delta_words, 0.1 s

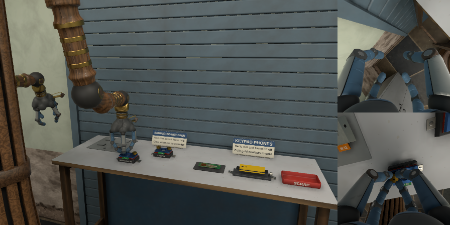R -246 519 1322, 0 100 0, 20 0 -98, 18, tips 0 -18 178, 19 -1 178, 0 19 178, -18 0 179. L -742 402 1560, -5 89 45, 95 19 -26, 80, tips 0 50 179, 50 0 179, 0 -49 179, -50 0 178. Base. Camera 571, 0 23 97, 100 0 0

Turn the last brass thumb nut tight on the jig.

R up 1 tipaway 0 close 15t500508495i489499494m502490495r512499494 L right 0 open 1t500500500i500500500m500500500r501500500 B500500500
